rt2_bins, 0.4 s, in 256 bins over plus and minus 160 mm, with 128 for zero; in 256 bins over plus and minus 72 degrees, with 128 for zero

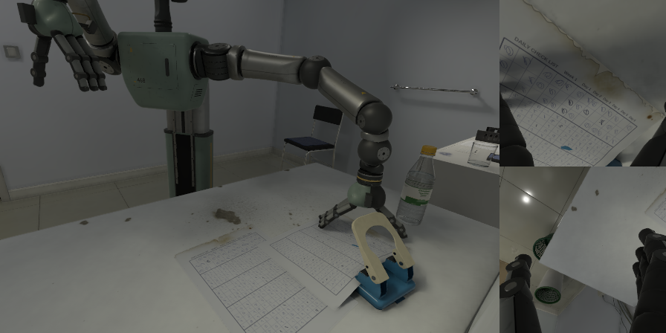R 554 79 1174, 0 0 -100, 0 100 0, 126, tips 0 -75 145, 23 74 147, 0 74 147, -23 74 147. L 334 764 811, 3 4 -100, 6 100 4, 126, tips 0 103 125, 23 -105 127, 0 -102 129, -23 -102 129. Camera 997 614 1206, -91 -24 -34, -27 96 5

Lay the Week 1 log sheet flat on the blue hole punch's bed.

0 128 128 128 128 128 128 0 128 128 128 128 128 128 128 128 128 128 128 128 135 136 128 128 128 121 0 128 128 128 128 132 135 128 128 128 128 128 128
